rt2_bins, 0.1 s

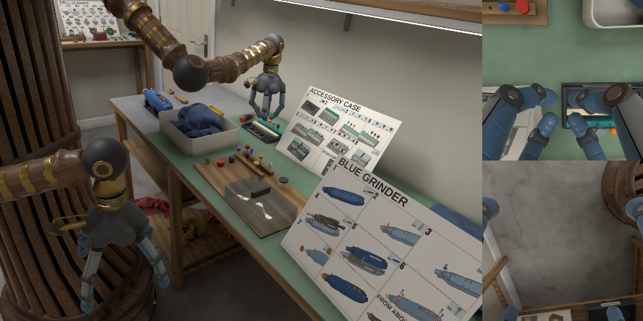R 503 -303 57, 0 0 -100, 0 100 0, 195, tips 0 -110 179, 109 0 179, 0 109 179, -109 0 179. L 596 539 143, 1 1 -100, -99 -14 -1, 26, tips 0 23 178, 23 0 178, 0 -22 179, -23 0 179. Base. Camera 903 -734 663, -26 83 -50, 94 34 7

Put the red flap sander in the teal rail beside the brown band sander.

0 128 128 128 128 128 128 0 128 128 128 128 128 128 128 128 128 128 128 128 125 111 127 128 128 127 221 128 128 128 128 128 128 128 128 128 128 128 128 128 128 128
